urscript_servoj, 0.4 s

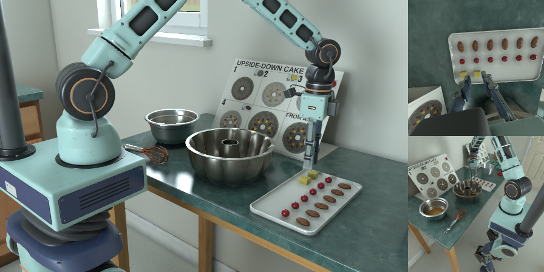R joints 23 41 -15 88 12 52 37, 497 -300 77, 0 0 -100, -98 -20 0, 32. Torso joints 380. Base. Camera -386 -697 473, 71 62 -34, 66 -75 0
servoj([0.3951, 0.7193, -0.2533, 1.5335, 0.2067, 0.9157, 0.6543])
rq_move(195)
set_torso([0.380])
set_base([0.000, 0.000, 0.0000])

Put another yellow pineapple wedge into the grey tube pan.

servoj([0.3990, 0.7380, -0.2482, 1.5524, 0.2122, 0.8762, 0.6459])
set_base([0.000, 0.000, 0.0004])
